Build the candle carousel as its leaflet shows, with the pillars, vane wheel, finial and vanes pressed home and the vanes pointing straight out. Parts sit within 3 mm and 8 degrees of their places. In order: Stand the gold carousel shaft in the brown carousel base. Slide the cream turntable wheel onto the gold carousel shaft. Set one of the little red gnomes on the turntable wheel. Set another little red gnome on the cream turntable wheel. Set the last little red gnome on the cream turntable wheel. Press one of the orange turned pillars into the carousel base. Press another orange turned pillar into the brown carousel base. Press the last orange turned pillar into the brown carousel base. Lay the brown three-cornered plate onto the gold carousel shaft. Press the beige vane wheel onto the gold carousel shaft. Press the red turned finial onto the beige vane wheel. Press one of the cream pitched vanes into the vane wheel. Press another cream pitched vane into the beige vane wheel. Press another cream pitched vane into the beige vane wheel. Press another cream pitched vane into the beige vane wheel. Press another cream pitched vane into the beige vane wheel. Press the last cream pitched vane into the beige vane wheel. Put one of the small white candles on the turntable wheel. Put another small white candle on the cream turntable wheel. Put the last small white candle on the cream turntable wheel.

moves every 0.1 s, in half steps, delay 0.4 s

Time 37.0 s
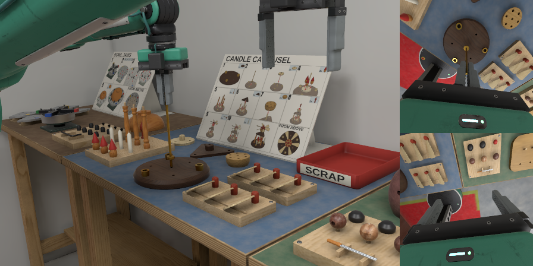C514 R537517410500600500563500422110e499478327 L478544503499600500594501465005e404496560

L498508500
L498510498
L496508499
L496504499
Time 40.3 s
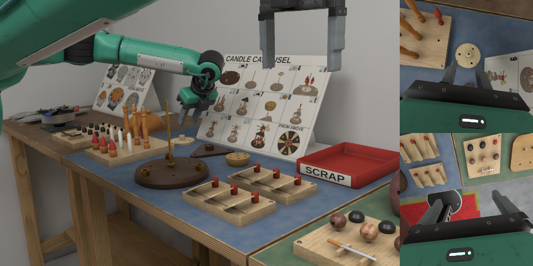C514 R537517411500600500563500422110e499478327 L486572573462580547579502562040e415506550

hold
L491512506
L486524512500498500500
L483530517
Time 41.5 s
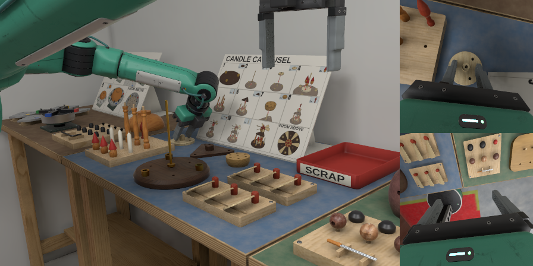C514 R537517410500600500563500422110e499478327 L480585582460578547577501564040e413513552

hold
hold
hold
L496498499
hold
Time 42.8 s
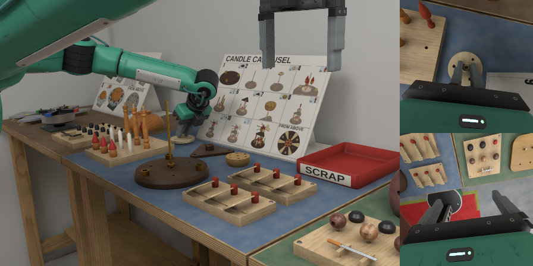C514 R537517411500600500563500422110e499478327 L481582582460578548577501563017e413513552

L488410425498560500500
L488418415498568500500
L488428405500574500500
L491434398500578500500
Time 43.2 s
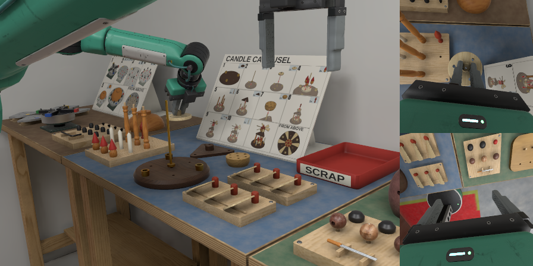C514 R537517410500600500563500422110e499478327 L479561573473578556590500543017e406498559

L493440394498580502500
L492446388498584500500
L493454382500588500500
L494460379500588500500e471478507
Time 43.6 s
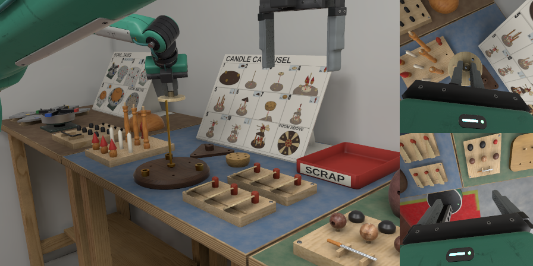C514 R537517410500600500563500422110e499478327 L477544554505578562600500491017e395484564

L499472381498586500500e479488506
L504482388498582500500
L511500407500570500500
L517516430500554498500
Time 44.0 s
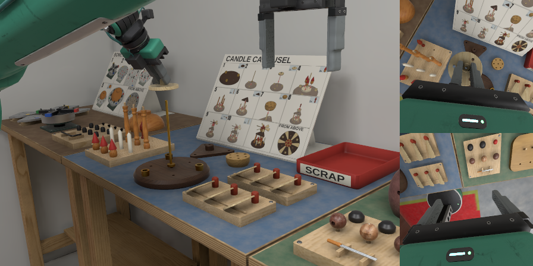C514 R537517410500600500563500422110e499478327 L475533529541578547574501433017e386476567

L520524460498532498500
L518524487498514500500
L510514498
hold
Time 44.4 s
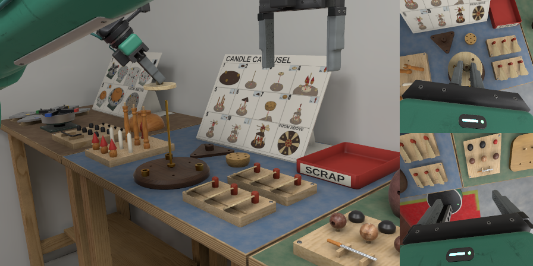C514 R537517410500600500563500422110e499478327 L476531507559579518527501404017e383475568

hold
hold
hold
L498502498
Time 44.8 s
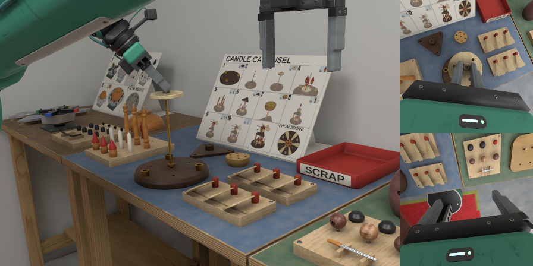C514 R537517411500600500563500422110e499478327 L480535504560579511517500401017e386479568

L497506496498500500500
L496508499
L496508501
L496510501
L496510499
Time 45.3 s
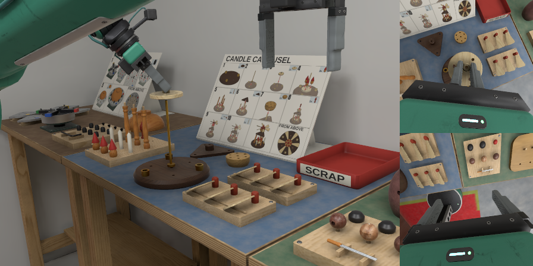C514 R537517410500600500563500422110e499478327 L479535504560579511517500402017e386479568

L496510501
L498506500
L498502500
hold
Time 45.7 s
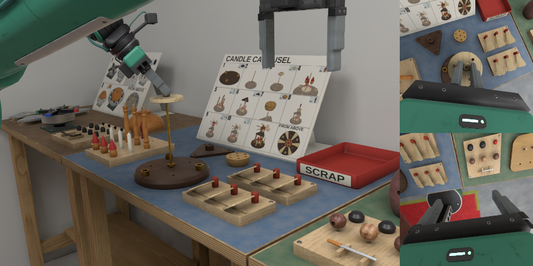C514 R537517410500600500563500422110e499478327 L479538503560579510517499401017e386481568

hold
L496524501
L496552499
L496572499
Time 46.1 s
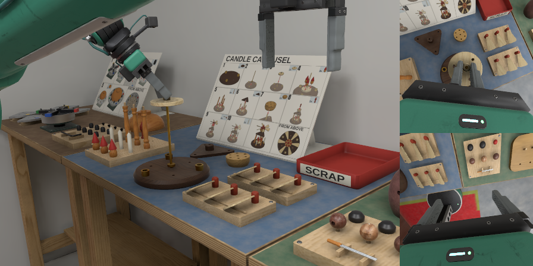C514 R537517410500600500563500422110e499478327 L480539503560579510517499401017e387482568

L496580501e516546499
L496586501
L496586499
L496580499
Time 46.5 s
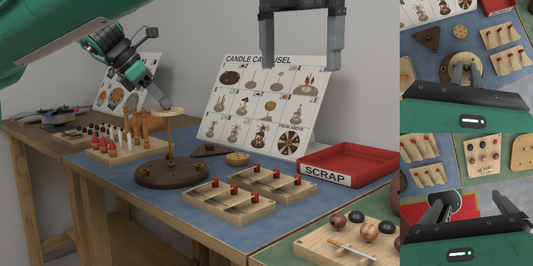C514 R537517410500600500563500422110e499478327 L479547503560579510517499402017e388486569

L496568501
L494554501
L496538499
L496518499
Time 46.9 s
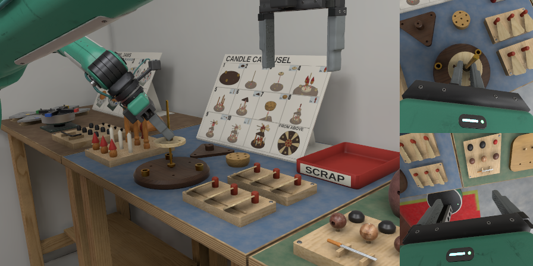C514 R537517410500600500563500422110e499478327 L479566503560579510517499401017e391497569

hold
hold
L498500500500500502518
hold
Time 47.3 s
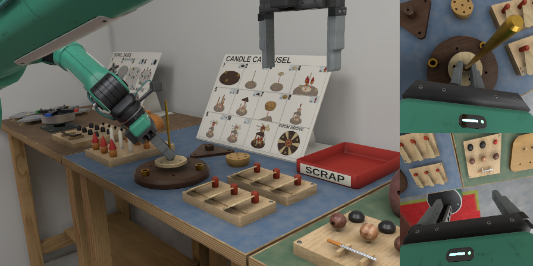C514 R537517410500600500563500422110e499478327 L479577503560579510517499401017e392506569

hold
hold
hold
hold
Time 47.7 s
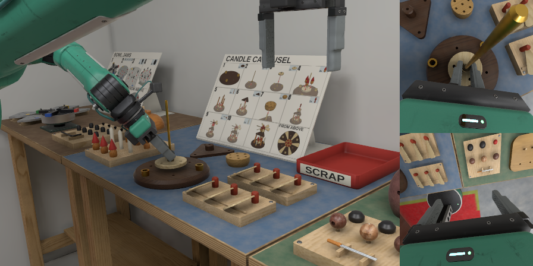C514 R537517410500600500563500422110e499478327 L479578503560579510517500401029e392506568

L483480497
L465460496
L442446503500496502500
L421440515499490506500
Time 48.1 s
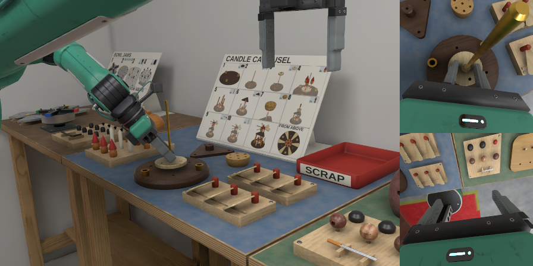C514 R537517410500600500563500422110e499478327 L479578503560579510517500401035e392506568

L407450536497484509500e429452526
L400466555496478511500e413462526
L398480567496474515500
L398490571494472515500
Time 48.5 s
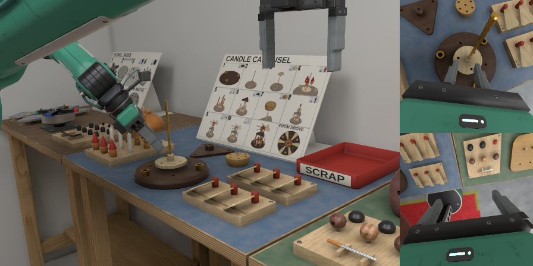C514 R537517410500600500563500422110e499478327 L470569504559580512519500402035e388501571

L401500575492470515500
L402508581492470515500
L408520582492472513500
L416532581492472513500e398514496
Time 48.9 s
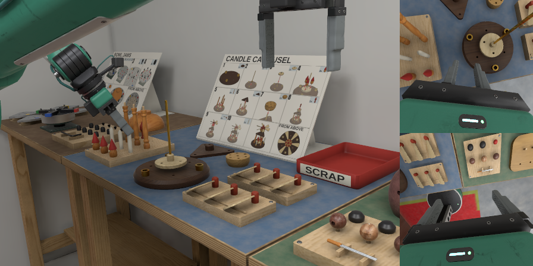C514 R537517410500600500563500422110e499478327 L449562517549585519536500407035e369493577

L440544569494478511500e428514496
L468550552497484507500
L493556534499492504500
L509556521
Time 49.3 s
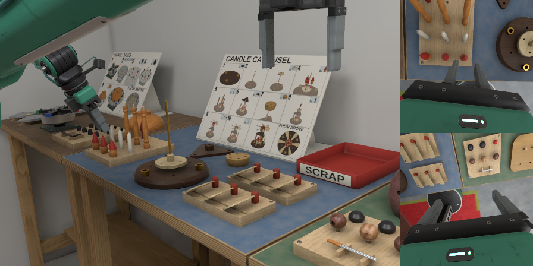C514 R537517410500600500563500422110e499478327 L429565534535591522555499417035e343495581

L514546512
L509532507
L503516504
hold
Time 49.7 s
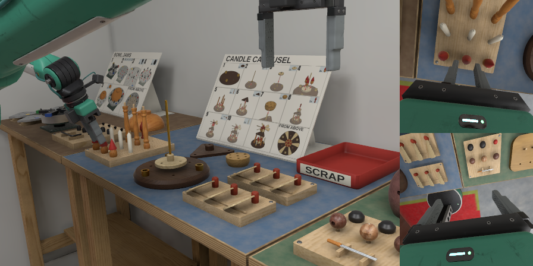C514 R537517411500600500563500422110e499478327 L424577545528593523563500422035e333499581

hold
hold
L498498500500500500466
hold
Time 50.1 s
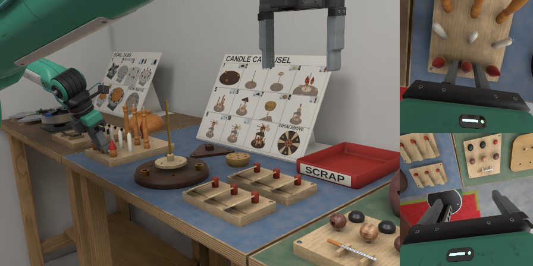C514 R537517411500600500563500422110e499478327 L426583546528593523563500422035e336503581

hold
hold
hold
hold
L498474498
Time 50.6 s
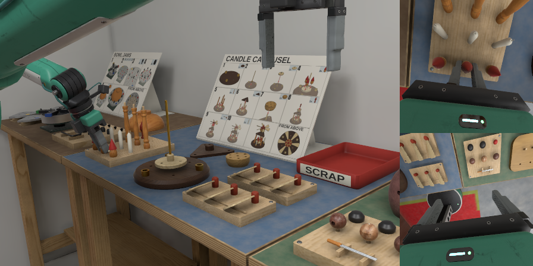C514 R537517411500600500563500422110e499478327 L426583547528593523563500422022e336503581

L499448496
L509424482e510460500
L523410466
L542416445
L557432426
L565448416500498500500e622462490
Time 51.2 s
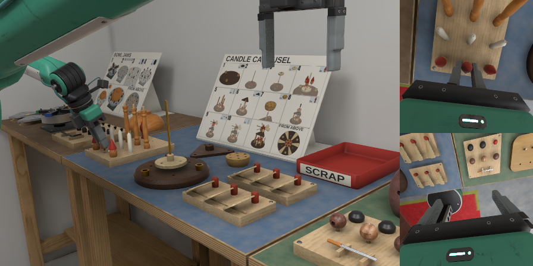C514 R537517411500600500563500422110e499478327 L427577546528593523563500422021e335501581

L571462411e631466481
L572478409e635478470
L574490409498500498500e630486463
L577506412e624496455
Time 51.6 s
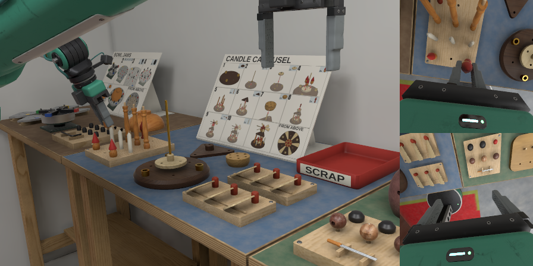C514 R537517411500600500563500422110e499478327 L435560535528593523563501422021e349491580

L578520420500500498500
L574538435
L565550453
L547558476
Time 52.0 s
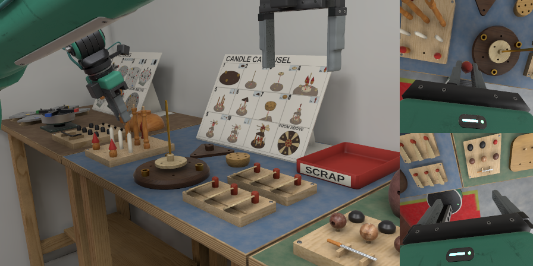C514 R537517410500600500563500422110e499478327 L451555515528593524564500423021e378485573

L532556495
L519546505
L510534509500500498500
L501518506
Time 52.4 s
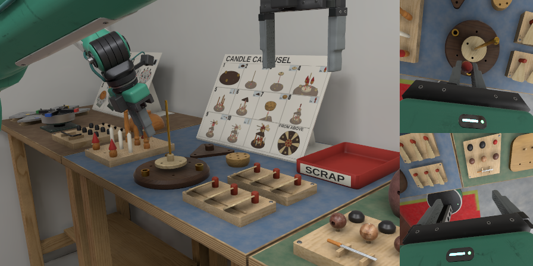C514 R537517410500600500563500422110e499478327 L467562499528593524564500423021e401489561

hold
hold
hold
L498500502
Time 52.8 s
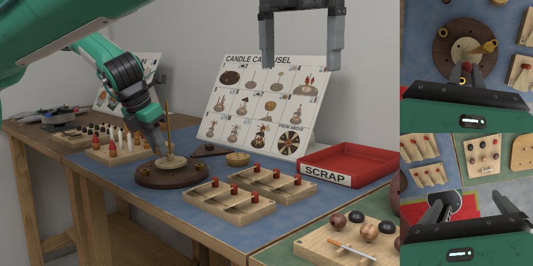C514 R537517411500600500563500422110e499478327 L473573499528593523564500423021e405496559

L496504501502500498500
L496508501
L496508501
L498508500
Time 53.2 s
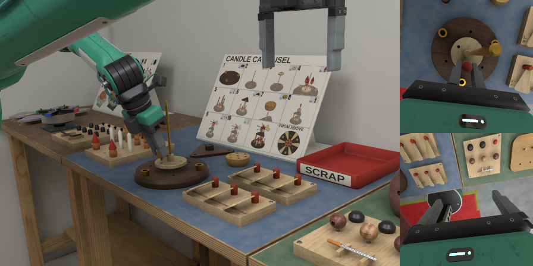C514 R537517410500600500563500422110e499478327 L473574499529593523564500423021e405497559

L498510500
L498510500
L498498500
hold
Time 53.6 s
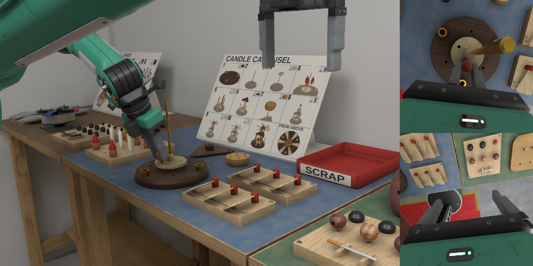C514 R537517410500600500563500422110e499478327 L473576499530592524564499423021e405498559

hold
hold
hold
hold
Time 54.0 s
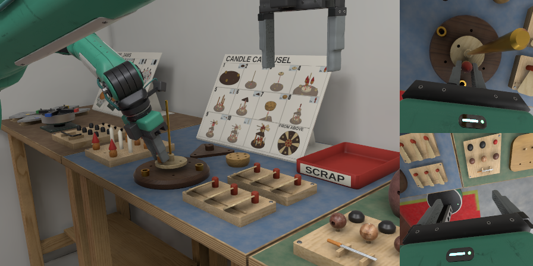C514 R537517411500600500563500422110e499478327 L473576499530592524564499423021e406498559

hold
L496502501500502500500
L496506501
L496506501
L498504500
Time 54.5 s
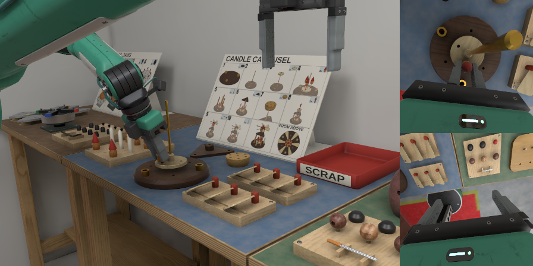C514 R537517410500600500563500422110e499478327 L473576499530592524564499423021e406498559

L498502500
hold
hold
hold
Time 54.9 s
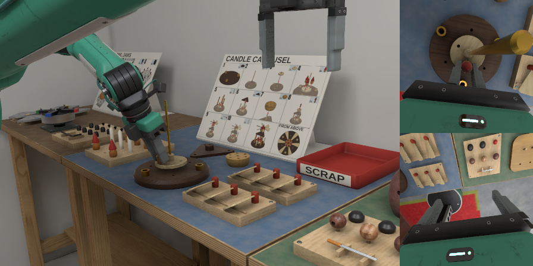C514 R537517410500600500563500422110e499478327 L473578499530592524563500423021e405499559

L496498501500500500513
hold
L498498500
hold
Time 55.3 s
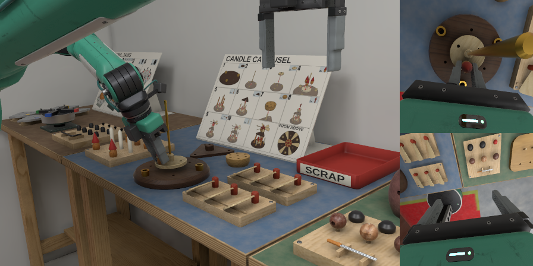C514 R537517410500600500563500422110e499478327 L473578499530592524563500423021e406499559

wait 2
L489476496
L482450489
L475432484
L466424487
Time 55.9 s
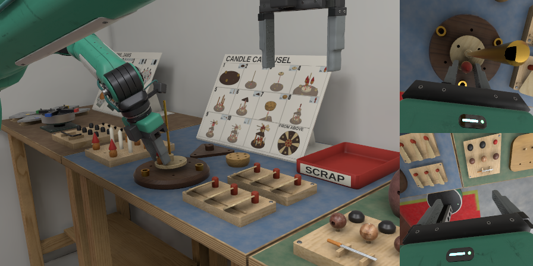C514 R537517410500600500563500422110e499478327 L473578499530593524563500423034e406499559

L447428509
L427442534
L412460559
L407476574
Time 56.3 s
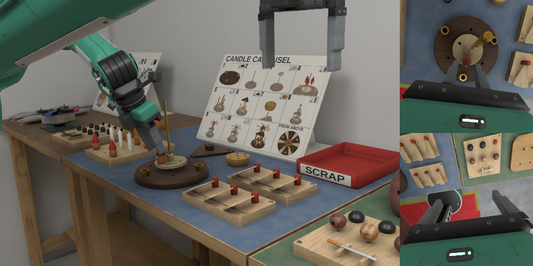C514 R537517410500600500563500422110e499478327 L470569497530592524563500423034e404494560

L408488580500500502500
L410496582e369504540
L413504585e359508531
L413510587e350518523
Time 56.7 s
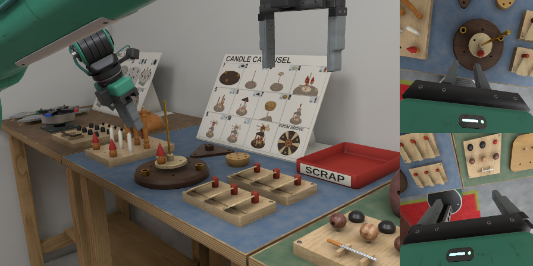C514 R537517410500600500563500422110e499478327 L456556504530592524563499423034e390486568

L415516587e352528510
L419524588e350534500
L425534589
L435544588500500502500
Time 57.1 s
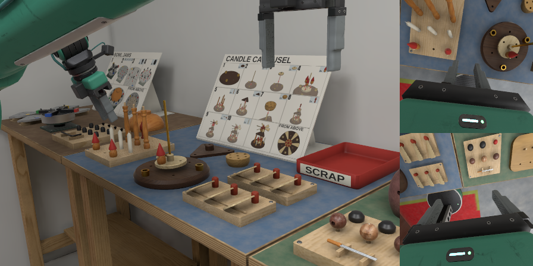C514 R537517410500600500563500422110e499478327 L437555523529593524563500422034e360487578

L457556574
L481566556
L502568536
L511562520e522510509
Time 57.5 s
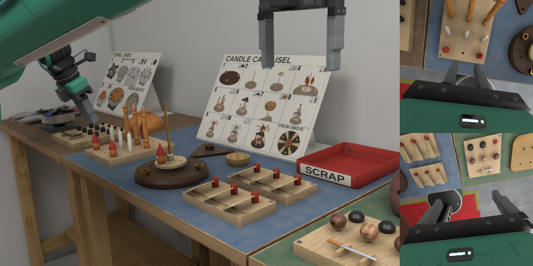C514 R537517411500600500563500422110e499478327 L420560543529593523563500422034e326494579

L514548512e528508508
L509532507
L503514504
L500502500
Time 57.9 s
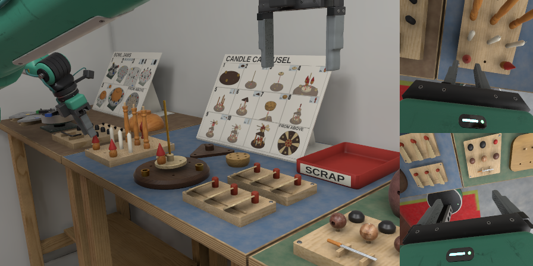C514 R537517411500600500563500422110e499478327 L415574556528593523563500422034e316501577

L498500498
hold
L500498500500500500466
L500498498
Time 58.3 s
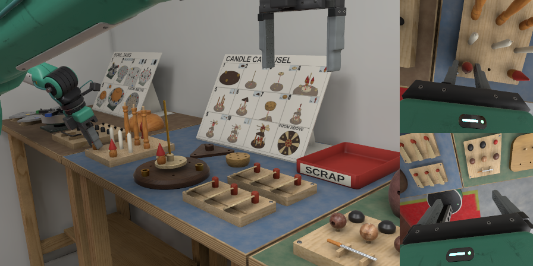C514 R537517411500600500563500422110e499479327 L418582558528593523563500422034e320503578

L499498496
hold
hold
hold
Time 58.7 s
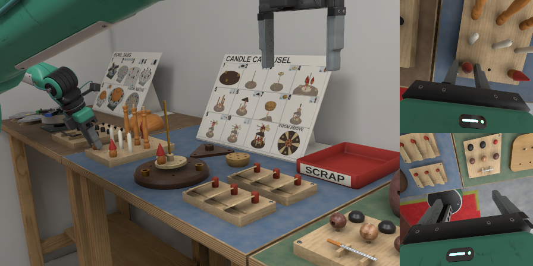C514 R537517411500600500563500422110e499479327 L418582558528593523563500422033e320503578

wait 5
L500472498
L501444496498492502500
L512430488491460510500
L525432480482428515500e594456515
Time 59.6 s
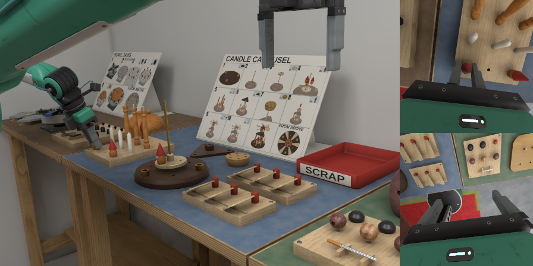C514 R537517411500600500563500422110e499479327 L418582558528593523563500422021e320503579

L536444474476412516500
L540456469474404512500
L539464467477402506500
L539470467480402499500e569486499
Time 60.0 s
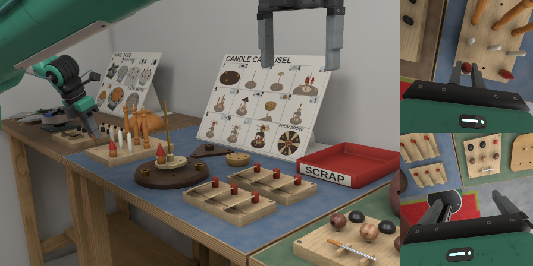C514 R536517411500600500563500422110e499479327 L419573556523594524573500431021e324499579

L543476467481402497500e555488499
L545478466485402494500e552492496
L547482468491400493500e544496497
L547482468493400495500e546492495
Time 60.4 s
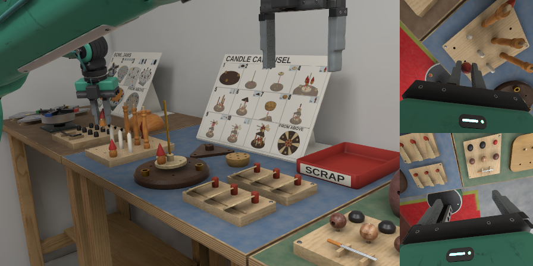C514 R537517411499600500563500422110e499479327 L428563550499599514600502495021e344493580

L547484468495400497500e549488492
L548488470500400498500e553486489
L546490470500400502500e559486486
L545492468499400504500e562486484
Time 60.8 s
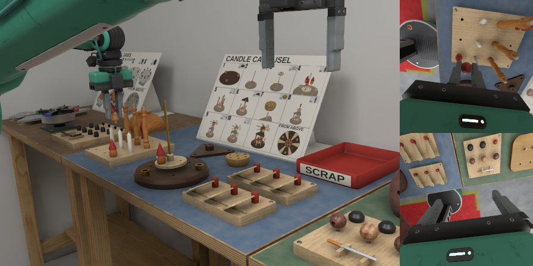C514 R537517411500600500563500422110e499479327 L438558542496600501576502566021e355491579

L545494466497400509500e564488481
L545498466496400511500e562490480
L545502464492400511500e556498481
L546504462488402512500e552504481
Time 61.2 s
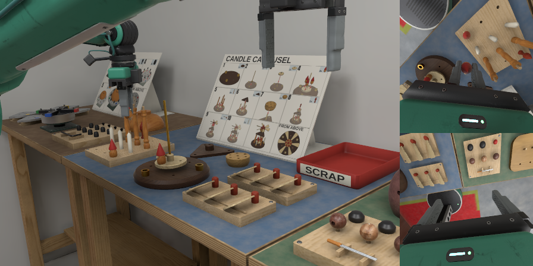C514 R537517410500600500563500422110e499479327 L449555535497600498509503600021e367487577

L548510460482402511500e544510485
L549516455477404510500
L549526453475408506500
L547536454476416502500
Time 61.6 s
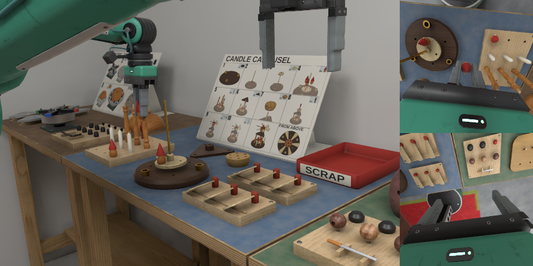C514 R537517410500600500563500422110e499479327 L459555527493599491437503578021e379485572

L536548460482440499500
L523558466489468498500
L510552474496486499500
L503536483498496498500
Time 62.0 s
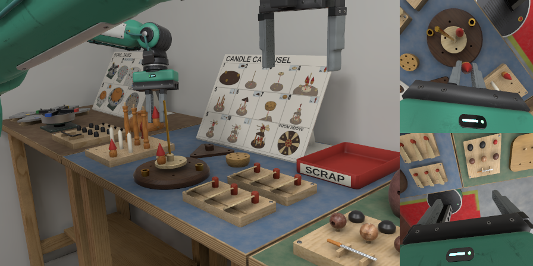C514 R537517410500600500563500422110e499479327 L470559517498596472401502515021e387488569

L499518492
hold
hold
hold
